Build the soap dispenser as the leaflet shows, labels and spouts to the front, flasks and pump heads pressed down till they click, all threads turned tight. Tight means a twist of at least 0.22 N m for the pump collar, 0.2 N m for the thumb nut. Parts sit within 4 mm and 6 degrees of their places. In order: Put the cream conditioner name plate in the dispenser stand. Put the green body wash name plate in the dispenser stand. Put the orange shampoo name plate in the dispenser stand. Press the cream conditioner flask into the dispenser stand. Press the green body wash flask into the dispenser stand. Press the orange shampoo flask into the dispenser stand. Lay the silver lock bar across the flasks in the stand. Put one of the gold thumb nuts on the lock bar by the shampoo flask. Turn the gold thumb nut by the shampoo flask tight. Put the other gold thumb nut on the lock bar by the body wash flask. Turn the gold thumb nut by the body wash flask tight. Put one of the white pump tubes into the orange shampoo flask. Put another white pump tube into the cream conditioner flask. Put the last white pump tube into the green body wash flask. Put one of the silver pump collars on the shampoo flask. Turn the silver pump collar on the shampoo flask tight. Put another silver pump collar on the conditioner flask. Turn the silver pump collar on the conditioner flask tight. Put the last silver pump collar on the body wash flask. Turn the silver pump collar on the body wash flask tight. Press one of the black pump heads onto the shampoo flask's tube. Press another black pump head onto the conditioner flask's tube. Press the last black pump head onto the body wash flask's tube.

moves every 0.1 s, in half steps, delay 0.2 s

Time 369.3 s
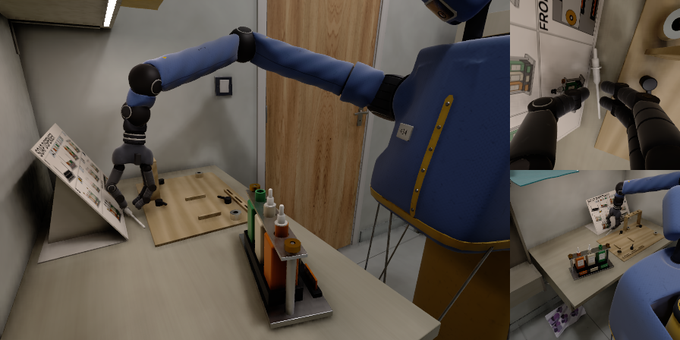C518 R406587440487598486578519560018t500479676i515519678m485519678e489468529

hold
Rt500501500i500499500m500499500
R504502495501504497500t500503499m500498499
R508512494505510493500t500501500i500500501m500499500
R509520491507512492500t500504499i500498499m500497499
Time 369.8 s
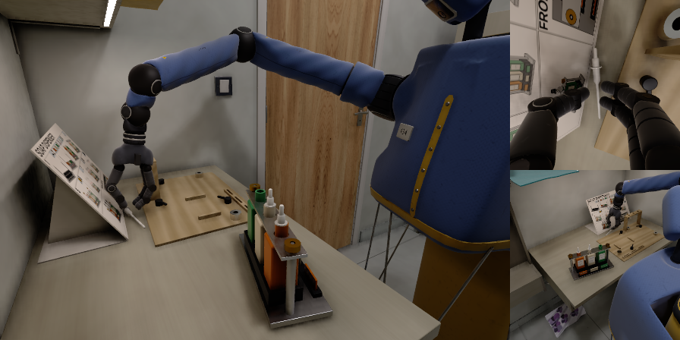C518 R406588439488598487579518559017t500480676i515518678m485518678e489468528

R509522491508510494500t500499500i500499500m500501500
R508518494504508495500t500503499i500496499m500498500
R507516496503504496500t500499501i500500501m500501501
R504512500
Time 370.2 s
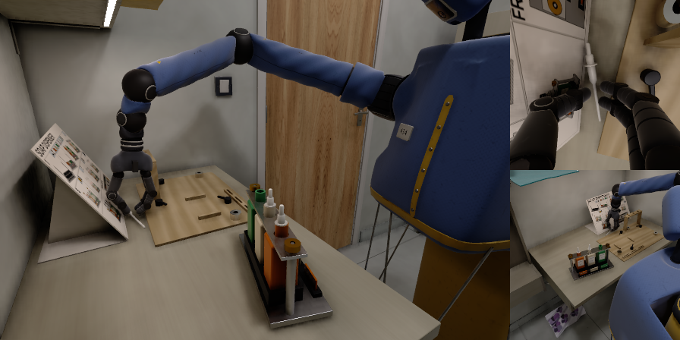C518 R408593438492599492584511553014t500481676i515517678m485517677e487471522

R502508499
Ri500501500
hold
hold
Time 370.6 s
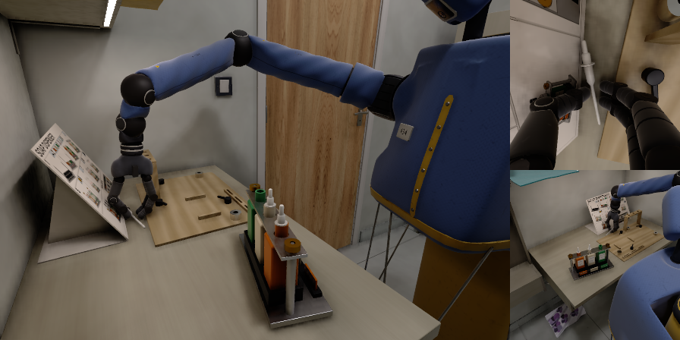C518 R408595438493599493584510553014t500481677i515517678m485518678e486472521

R502500499502500499500t500505500i500496500m500495500
R504498500504500495500
R504498500506500494500t500505500i500496500m500495500
R504500498504500495500t500505500i500496500m500495500
